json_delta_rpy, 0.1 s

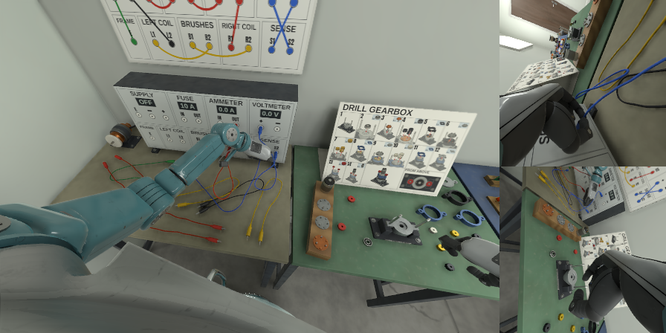R 375 -371 163, 30 -26 -92, 66 75 0, 11, tips 18 28 106, 17 66 108, 6 43 74. L 587 166 65, 48 8 -88, -17 99 0, 0, tips 18 -38 105, 19 -52 107, 6 -43 68. Base. Head 21 51. Camera 108 28 618, 59 23 -77, 36 -93 0

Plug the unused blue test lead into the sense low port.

{"left": {"position": {"x": 2.8, "y": 0.5, "z": -0.4}, "rotation": {"roll": -0.5, "pitch": 0.1, "yaw": -0.7}, "thumb": {"thumb_x": -0.1, "thumb_y": -0.1, "thumb_z": 1.1}, "middle": {"middle_x": 0.1, "middle_y": 0.0, "middle_z": -1.9}}}
